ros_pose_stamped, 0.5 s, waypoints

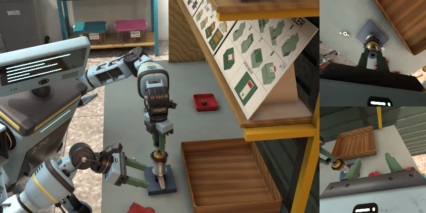R 635 -119 229, 70 51 -50, 59 -81 -1, 70. L 575 95 183, 1 0 -100, 92 -40 1, 24. Base. Camera 1126 -899 1062, -41 74 -53, 88 47 -1
right_pose: {position: {x: 0.6347, y: -0.1191, z: 0.2286}, orientation: {x: -0.824, y: -0.264, z: -0.475, w: 0.157}}
right_gripper: {position: 0.0702}
left_pose: {position: {x: 0.5754, y: 0.0945, z: 0.1828}, orientation: {x: 0.836, y: 0.549, z: 0.003, w: 0.002}}
left_gripper: {position: 0.0243}
base: {forward: 0.0000, left: 0.0000, turn_left: 0.000}

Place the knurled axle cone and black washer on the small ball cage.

right_pose: {position: {x: 0.6341, y: -0.1186, z: 0.2276}, orientation: {x: -0.825, y: -0.264, z: -0.475, w: 0.157}}
left_pose: {position: {x: 0.5754, y: 0.0945, z: 0.1728}, orientation: {x: 0.838, y: 0.546, z: 0.000, w: 0.002}}
left_gripper: {position: 0.0186}
base: {forward: -0.0001, left: 0.0003, turn_left: 0.000}
